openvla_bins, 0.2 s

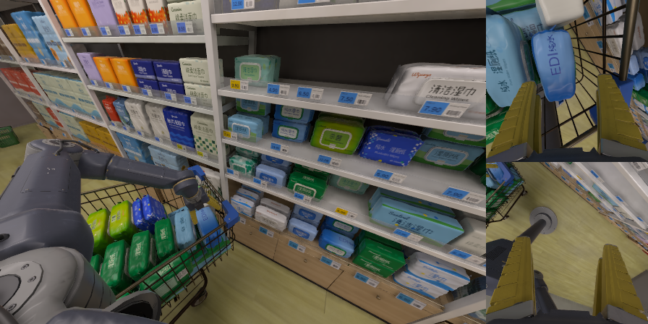R 414 -167 205, 0 80 60, 100 0 0, 110. L -173 246 776, 21 71 68, 85 -47 23, 97. Camera 1500, 0 -80 -60

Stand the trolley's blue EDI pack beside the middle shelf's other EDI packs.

128 128 128 128 128 128 255 127 138 136 128 128 128 224
